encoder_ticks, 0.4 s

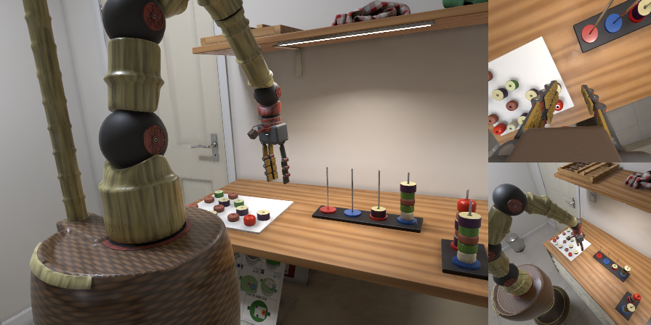R joints -6 11 34 97 -4 33 20, 576 50 167, 10 -3 -100, -19 -98 1, 53. Torso joints 310. Base. Camera -320 -594 482, 73 65 -23, 65 -76 -8
1978,2168,2430,3154,2005,2425,2276,53,310,0,0,2048

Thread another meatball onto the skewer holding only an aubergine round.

1872,2175,2457,3178,2021,2405,2365,52,310,0,0,2048
